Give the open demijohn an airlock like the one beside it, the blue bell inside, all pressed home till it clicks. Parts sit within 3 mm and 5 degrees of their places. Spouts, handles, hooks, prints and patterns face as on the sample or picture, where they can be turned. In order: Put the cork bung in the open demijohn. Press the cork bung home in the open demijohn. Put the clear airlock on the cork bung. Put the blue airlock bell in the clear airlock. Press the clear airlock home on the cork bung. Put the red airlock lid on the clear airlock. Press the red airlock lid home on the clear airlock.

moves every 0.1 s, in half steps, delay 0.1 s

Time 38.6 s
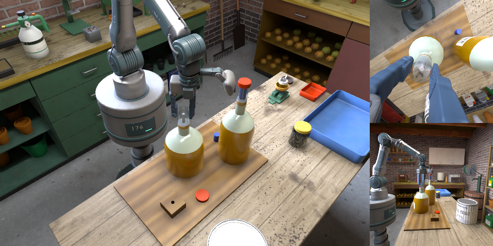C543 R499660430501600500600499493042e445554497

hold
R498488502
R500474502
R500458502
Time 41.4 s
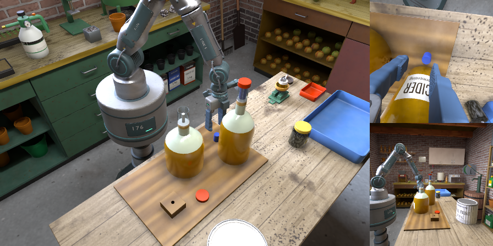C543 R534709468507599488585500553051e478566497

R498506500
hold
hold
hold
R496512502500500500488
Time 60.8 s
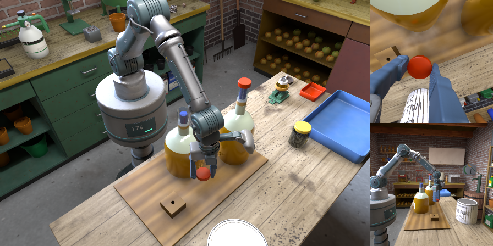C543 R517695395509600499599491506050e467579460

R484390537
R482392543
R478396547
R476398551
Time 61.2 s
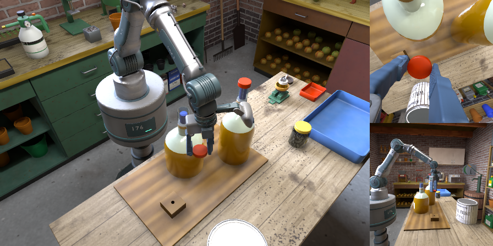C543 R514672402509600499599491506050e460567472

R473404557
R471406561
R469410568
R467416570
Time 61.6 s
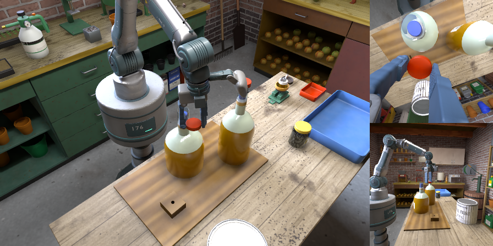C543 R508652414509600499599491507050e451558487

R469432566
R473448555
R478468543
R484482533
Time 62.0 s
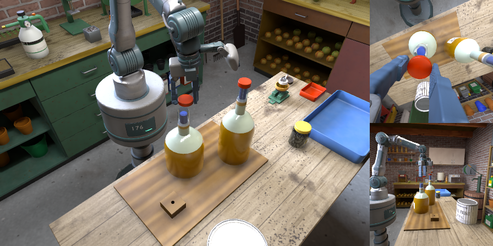C543 R502638427509600499599491507050e442553500

R489500519
R494510506
R498516500
R498514502
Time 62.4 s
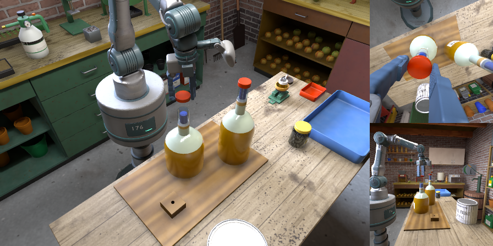C543 R501639430509600500599491507050e439552504

R498508504
R498502502
R498500502
hold
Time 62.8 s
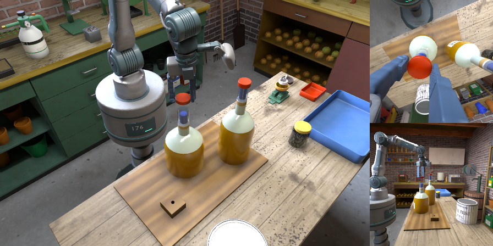C543 R501641430509600500599491507050e439552503

hold
hold
R498512498512500499500
R498530496522500501500
R498546494520500501500
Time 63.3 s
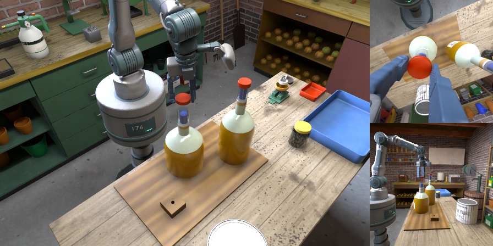C543 R501642430509600503599491506050e440553502

R498548500510500502500
R496532506
R496516506
R498504506
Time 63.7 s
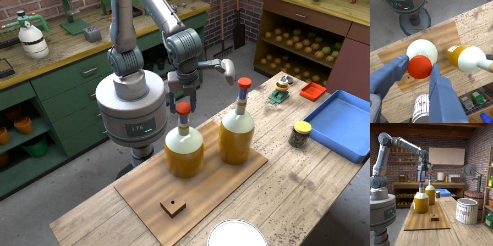C543 R501652429507599513600492505050e444555495

R498500506
R498498508498500498500
R496498508496500498500
R496498506488500499500
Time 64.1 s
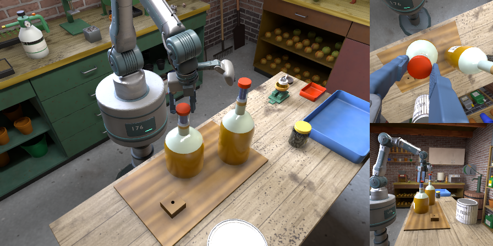C543 R501652430508599512599491505050e444554496

R498500504482500499500
R498502502484500499500
R498504500492500500500
R498506500
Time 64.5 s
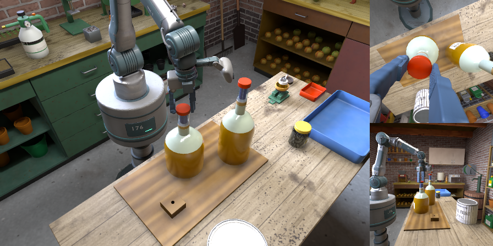C543 R500653430509600501599491507050e442553500

R498506500
hold
hold
R498500502498500500512
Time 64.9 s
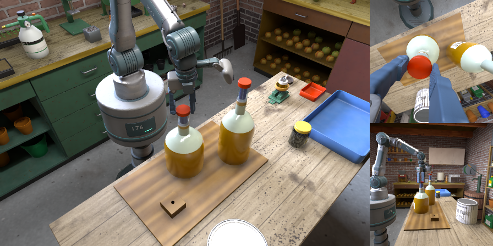C543 R500654430508600501599491507050e442553500

hold
hold
hold
R498494500
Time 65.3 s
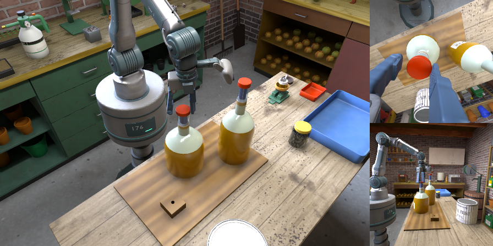C543 R501654430508600500599492507062e442553500

R498482502
R498470502
R494468502500500508500
R486474501499500516500
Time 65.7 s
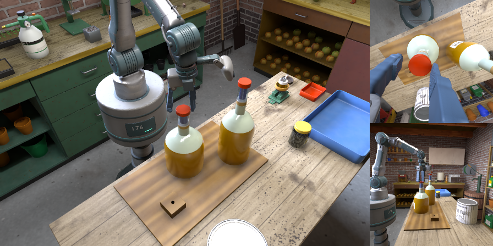C543 R500651430508600500599492507062e441553501

R476486499499500514500
R466494502500500506500
R464504502
R472512501
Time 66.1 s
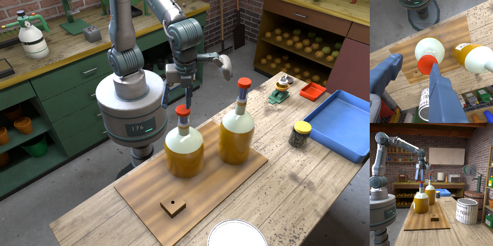C543 R495648430500600500600500507062e441553502

R486520501
R494524502
R498524502
R498532502
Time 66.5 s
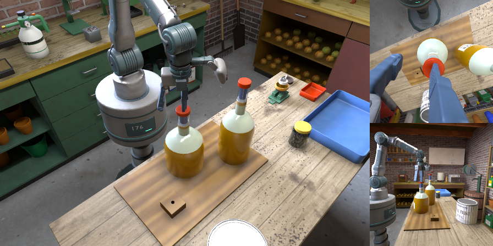C543 R493651430501600499600499507062e440553502

R498536502
R498540502
hold
hold
R498526502
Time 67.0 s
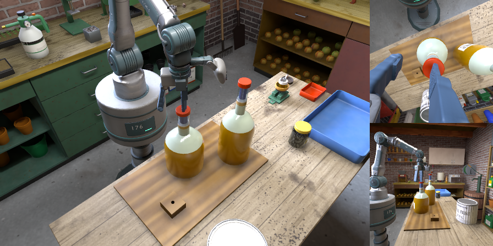C543 R493651430501600499600499507062e440553501

R498508502
R498484502
R498458502
R498434504
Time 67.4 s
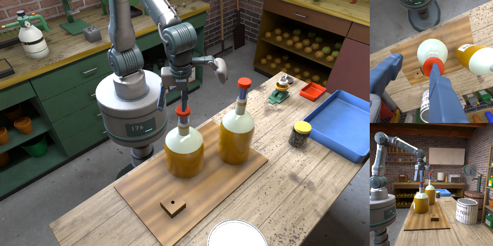C543 R493650429500600500600500507062e440553502

R496428506
R498438504
R498448500
R498460500
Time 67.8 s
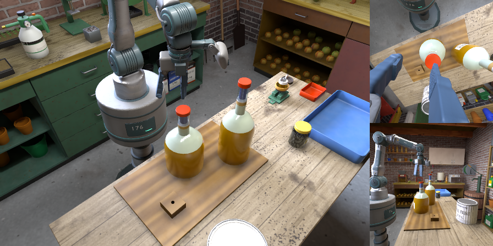C543 R493636430500600500600500507062e438552505

R498470502
R498484502
hold
hold
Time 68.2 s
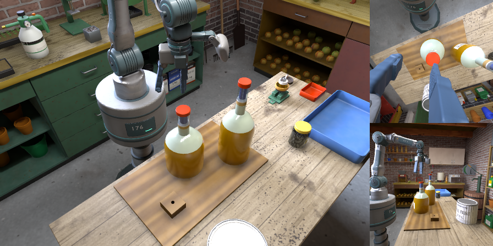C543 R493631430500600500600500507062e437552506

hold
hold
hold
hold
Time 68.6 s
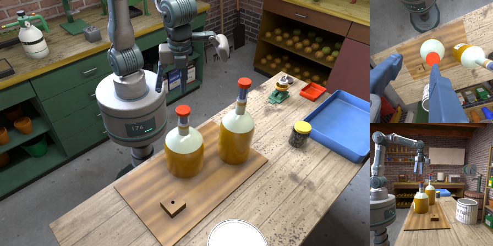C543 R493631430500600500600500507062e437552506

hold
hold
hold
hold
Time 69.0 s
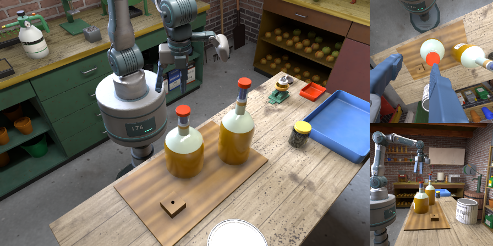C543 R493631430500600500600500507062e437552506

done
